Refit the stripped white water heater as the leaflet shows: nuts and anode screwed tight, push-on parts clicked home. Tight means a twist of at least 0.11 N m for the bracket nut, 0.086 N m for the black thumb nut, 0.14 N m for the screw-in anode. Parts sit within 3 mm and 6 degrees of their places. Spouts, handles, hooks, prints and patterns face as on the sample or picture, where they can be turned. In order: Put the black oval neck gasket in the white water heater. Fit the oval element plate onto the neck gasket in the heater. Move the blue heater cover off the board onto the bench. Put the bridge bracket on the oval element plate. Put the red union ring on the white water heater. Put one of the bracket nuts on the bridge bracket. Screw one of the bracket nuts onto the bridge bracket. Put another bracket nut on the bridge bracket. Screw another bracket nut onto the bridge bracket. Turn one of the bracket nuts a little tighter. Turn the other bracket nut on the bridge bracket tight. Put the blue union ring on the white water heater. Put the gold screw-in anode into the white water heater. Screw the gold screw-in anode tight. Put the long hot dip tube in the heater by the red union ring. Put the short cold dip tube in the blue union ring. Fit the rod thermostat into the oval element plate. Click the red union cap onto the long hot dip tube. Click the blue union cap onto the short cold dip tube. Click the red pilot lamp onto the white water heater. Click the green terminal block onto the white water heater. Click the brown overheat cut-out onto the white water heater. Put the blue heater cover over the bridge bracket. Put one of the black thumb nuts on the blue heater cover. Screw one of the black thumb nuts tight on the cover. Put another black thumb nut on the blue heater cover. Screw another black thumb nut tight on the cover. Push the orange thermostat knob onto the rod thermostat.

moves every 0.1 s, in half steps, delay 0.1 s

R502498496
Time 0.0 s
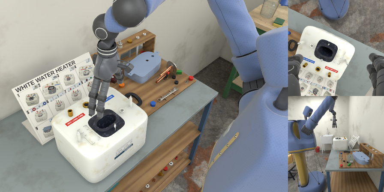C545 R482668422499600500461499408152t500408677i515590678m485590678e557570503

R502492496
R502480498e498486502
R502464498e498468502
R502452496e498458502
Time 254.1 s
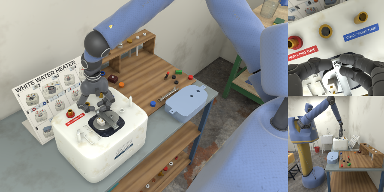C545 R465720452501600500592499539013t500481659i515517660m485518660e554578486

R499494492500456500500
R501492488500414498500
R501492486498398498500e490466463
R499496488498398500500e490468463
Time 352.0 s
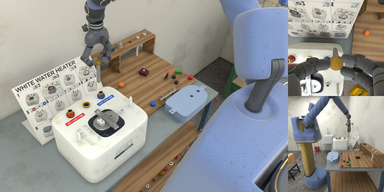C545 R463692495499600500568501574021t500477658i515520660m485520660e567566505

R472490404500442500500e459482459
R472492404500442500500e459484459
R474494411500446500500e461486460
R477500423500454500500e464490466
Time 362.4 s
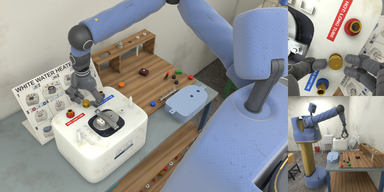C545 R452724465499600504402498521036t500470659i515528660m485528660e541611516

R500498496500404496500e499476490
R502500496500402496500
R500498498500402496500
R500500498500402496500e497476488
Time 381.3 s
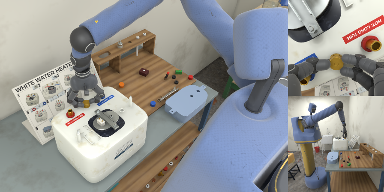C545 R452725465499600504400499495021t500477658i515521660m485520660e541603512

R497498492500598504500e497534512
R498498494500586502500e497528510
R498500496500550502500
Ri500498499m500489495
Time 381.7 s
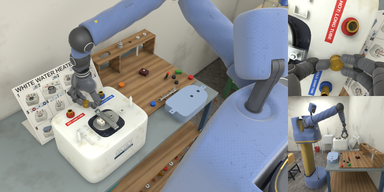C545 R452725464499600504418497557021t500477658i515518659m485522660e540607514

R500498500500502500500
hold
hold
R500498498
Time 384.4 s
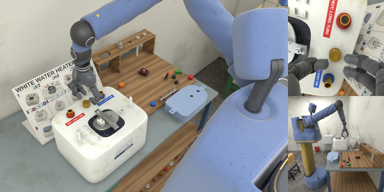C545 R454718469499600504416497554029t500474658i515525660m485526660e544599512

R534456590500468498500t500501499i500498499m500498499e568474526
R534464592500468498500t500499500i500499500m500499500e566478524
R532472592500466498500t500502499i500497499m500496499e562482522
R532480590500466498500t500501501i500499501m500499501e557488520
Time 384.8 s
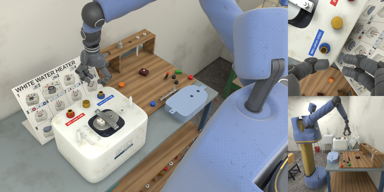C545 R461711489498600503405497532027t500474658i515523660m485524660e558592518

R534486594502464500500t500503500i500498500m500498500e555492520
R536492596502464500500t500501501i500501501m500500501e553496521
R536496598500466498500e547500519
R536500598500468498500i500501500e543506517
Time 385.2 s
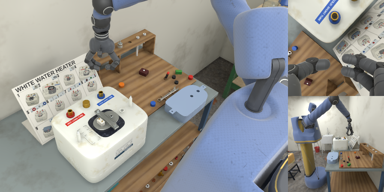C545 R469709513498600502400498502024t500476658i515522660m485523660e574589523

R534502598502470500500e541504515
R534504594502470500500e535506514
R534506592502470500500m500500499e529506512
R534508590502468500500e525508510
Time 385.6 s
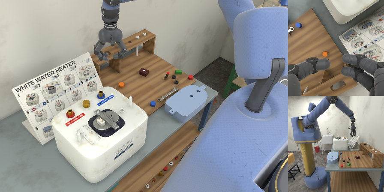C545 R476710532498600502402498482024t500476659i515522660m485523661e581590526

R532508590502464500500
R532510592500462500500e521532521
R534510596500464498500e520538523
R536514596502464498500e511528515
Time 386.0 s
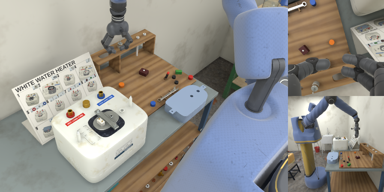C545 R483712552498600501410498457024t500476659i515522660m485522660e587592529

R534512596502464500500e507524512
R536512596502464500500e507538518
R536512596502466500500
R536514598502466500500
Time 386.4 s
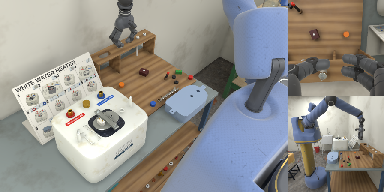C545 R492716577498600500427499432024t500476659i515522660m485523660e591600533

R534512598502466500500e487540513
R534512596502466500500e481544513
R536514596502466500500
R534512596502464498500e462544504
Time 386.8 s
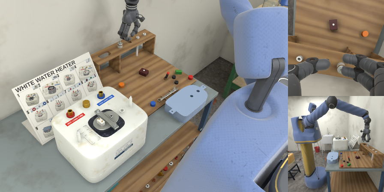C545 R500720599498600499447498416024t500476659i515522660m485523660e588606535

R534510596504464498500e452552505
R532512592502468500500e444550502
R529510584502470500500e440558500
R520516557504478500500e448556501
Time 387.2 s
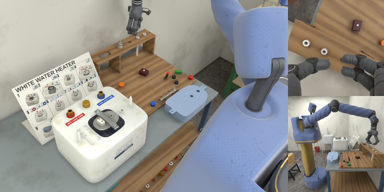C545 R507723620499600499469498405024t500476659i515522660m485523660e579615535

R512524527502488500500e468550502
R505514508
hold
hold
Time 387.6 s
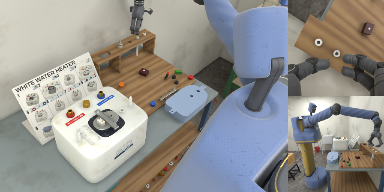C545 R509727624499600499475499403024t500476659i515522660m485523660e576620536

hold
hold
hold
R502514496502500498500
R502530494
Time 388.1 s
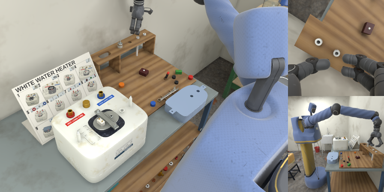C545 R509726624499600499474499403024t500476659i515522660m485523660e576620536

R502536494
R502532496502500500500
R502528496
R500522494
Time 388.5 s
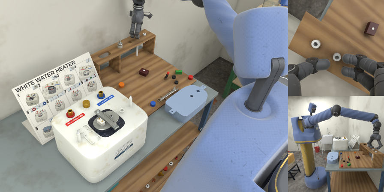C545 R509734624500600500475500403024t500476659i515522660m485523660e576624536

R500510494
hold
R502496496
Rt500505500i500495500m500495500
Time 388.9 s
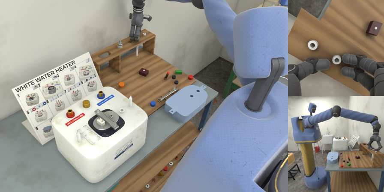C545 R509737624500600501475501403024t500476659i515522660m485523660e577625537

hold
Ri500495500
Rt500503500i500495500m500495500
Rt500503500i500495500
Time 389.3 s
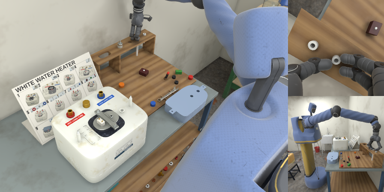C545 R509737624500600501475501403014t500481659i515517660m485517660e577625537

Rt500503500i500499500m500495500
Rt500498500m500495501
Rm500495500
Ri500500499m500495500
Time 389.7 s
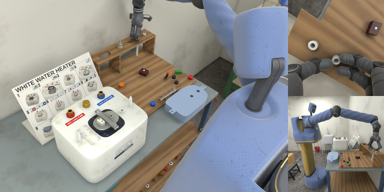C545 R509737624500600501475501403011t500481659i515516660m485511660e577625537

Rt500501499i500499499m500500499
Rt500504498i500498499m500500499
Rt500506498i500496499m500499499
Rt500503499i500497499
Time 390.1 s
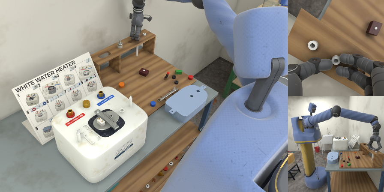C545 R509737624500600501475501403009t500482658i515516660m485510659e577625537

Rt500503499i500496499
hold
Ri500495498
Rt500503499m500499500
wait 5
Rt500504499i500494498m500499500
hold
R502498496
Rt500504498i500494497
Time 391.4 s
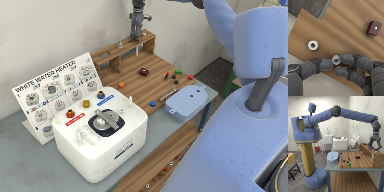C545 R509737624500600501475501403007t500483659i515517661m485507659e577625537

R502498494
R502494494
R502488496
R502480498
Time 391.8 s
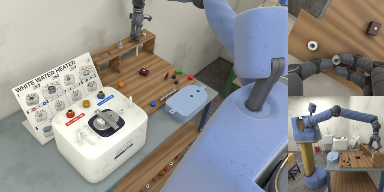C545 R509737624500600501475501403007t500483659i515517661m485507659e577625537

R502474496
R502470496
R500466496
R500460496
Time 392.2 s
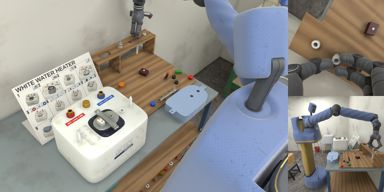C545 R509732624500600501475501403007t500483659i515517661m485507659e578623537

R500452496
R502442496
R500432494
R500428494
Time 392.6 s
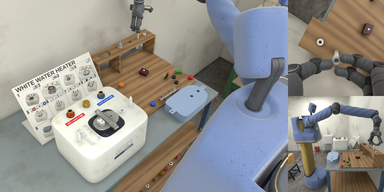C545 R509721624499600501475501403007t500483659i515517661m485507659e577618535

R500426494
R502428496
R502430496
R499430488
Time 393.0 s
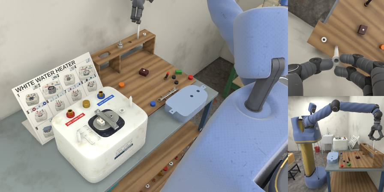C545 R509704624499600501475501403007t500483659i515517661m485507659e575609532

R494434476
R485444453
R476458431
R468474412
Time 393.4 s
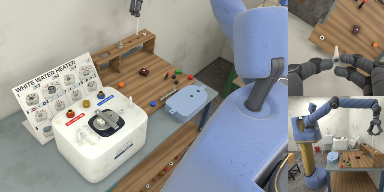C545 R506694618499600501475501403007t500483659i515517661m485507659e576602530

R462484400
R457490395e516476495
R455488395e505464484
R457488395e501466484
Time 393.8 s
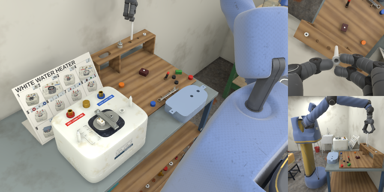C545 R498691597500600502475502403007t500483659i515517661m485507659e585594529

R459488394
R459490394
R462492402
R474494438
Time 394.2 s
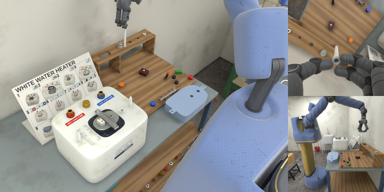C545 R489689575500600502475502403007t500483659i515517661m485507659e587588526

hold
hold
hold
hold
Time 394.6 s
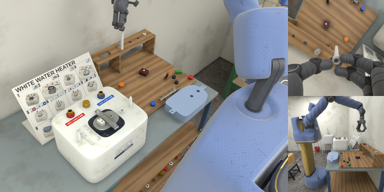C545 R486689570500600501475501403007t500483659i515517661m485507659e587587526

hold
R481492453e483480485
R464490410e476464473
R455484391
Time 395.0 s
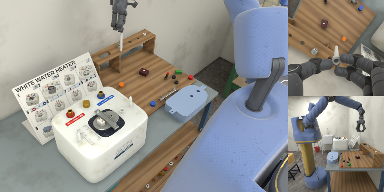C545 R483688561499600501475501403007t500483659i515517661m485507659e585582523

R457488393
R457490397500498500500
R457490399e465492486
R457488397e463490482
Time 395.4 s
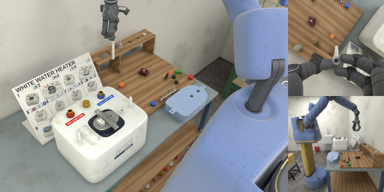C545 R475687542500600502475501403007t500483659i515517661m485507659e582580521

R457488395e461492482
R457490395e458480473
R457488397e456470463
R459490394e454478465
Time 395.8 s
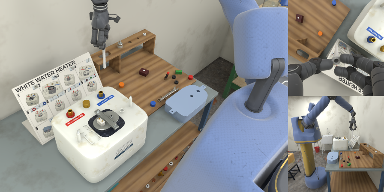C545 R464684517500600502475502403007t500483659i515517661m485507659e572574513

R457488397
R457488397
R457490399
R457490397e446496467
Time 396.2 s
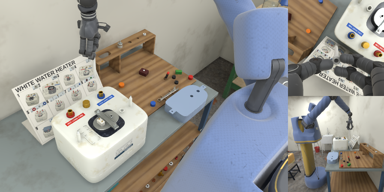C545 R456683498500600501475501403007t500483659i515517661m485507659e564572508

R457490397
R457488395
R457490397
R457490397e441498456
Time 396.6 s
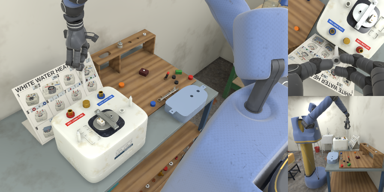C545 R447681476500600501475501403007t500483659i515517661m485507659e553570500

R457490397
R460492402
R464498412
R478512443
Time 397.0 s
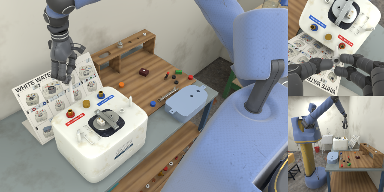C545 R438680455500600501475501403007t500483659i515517661m485507659e541570490

R490524475
R500520494
R502506498
hold
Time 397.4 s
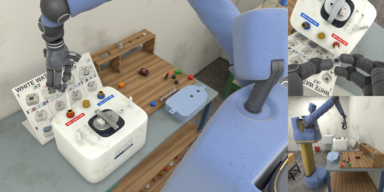C545 R436684450500600501475501403007t500483659i515517661m485507659e536573488

hold
hold
R500502498500500502500
R500506498500500504500
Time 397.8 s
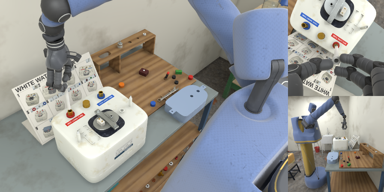C545 R436683449499600501475501403007t500483659i515517661m485507659e536573488

R502508498500500504500
R502508498
R500508498e498502500
R500508496e496502498
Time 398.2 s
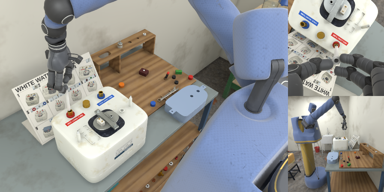C545 R436686450497600501475500403007t500483659i515517661m485507659e537574490

R500506496e496506502
R500506496e494510504
R500508498
R500498498
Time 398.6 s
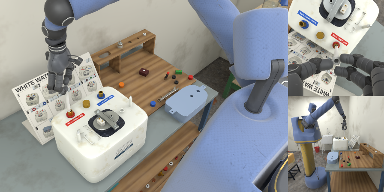C545 R436687450497600501475500403006t500483659i515517661m485507659e536574490

hold
Ri500493497m500499500
Rt500503499
Rt500504499
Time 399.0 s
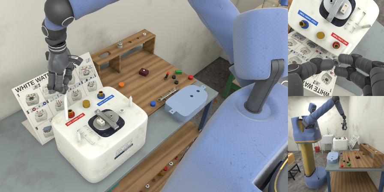C545 R436687450497600501475500403004t500484658i515513659m485507659e536574490

hold
R500496496m500499500
R500488496t500505498
R500478496
